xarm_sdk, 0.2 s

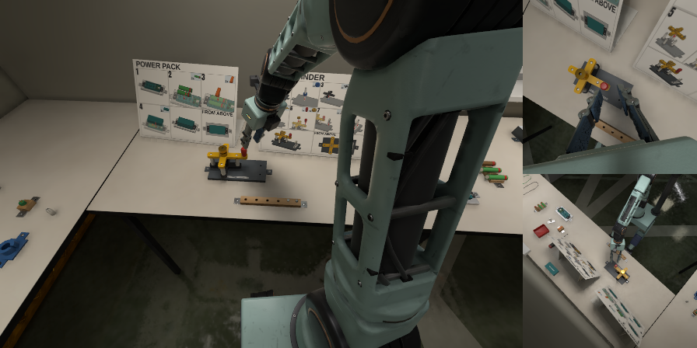R 536 127 966, 32 22 -92, 57 -82 0, 36. Base. Camera -3 131 1427, 65 -4 -76, -6 -100 0
arm.set_servo_cartesian([535.6, 127.4, 965.5, -179.8, -23.0, 34.5])
arm.set_gripper_position(219)
base.move(0.0, 0.0, 0.0)

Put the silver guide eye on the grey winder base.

arm.set_servo_cartesian([535.6, 126.9, 965.6, -179.7, -23.0, 34.6])
base.move(6.6, -19.9, 0.2)
